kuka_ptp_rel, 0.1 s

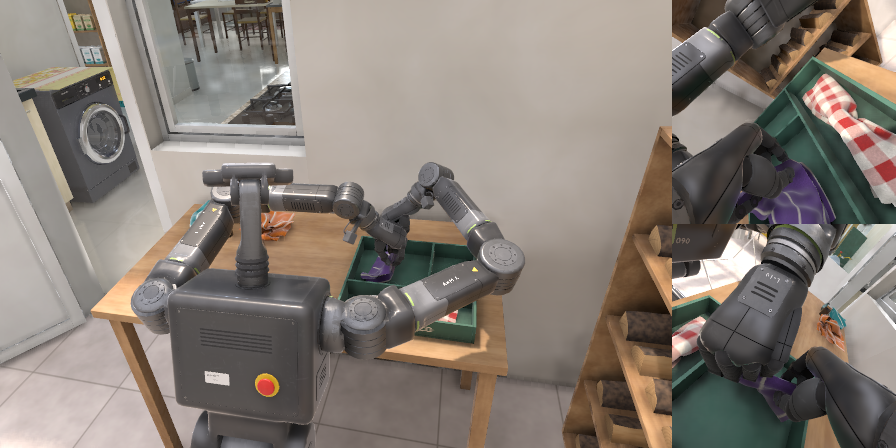R joints 115 57 -80 89 126 -88 -52, 520 -244 857, -8 0 -100, -1 100 0, 0, tips 17 40 123, 19 54 124, 7 45 63, -10 43 56, -22 42 51. L joints 126 -7 -88 85 94 -55 2, 442 -243 852, 20 1 -98, 1 100 1, 0, tips 16 -40 123, 18 -55 124, 7 -45 63, -10 -43 56, -22 -42 51. Torso joints 91. Base. Camera -551 -347 1605, 82 21 -53, 20 -98 -6

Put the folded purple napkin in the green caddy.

R: PTP_REL {A1 -0.89, A2 0.77, A3 -0.03, A4 -0.09, A5 -0.27, A6 0.11, A7 -1.23}
L: PTP_REL {A1 -0.73, A2 -1.12, A3 -0.50, A4 -1.08, A5 -0.71, A6 0.47, A7 0.03}
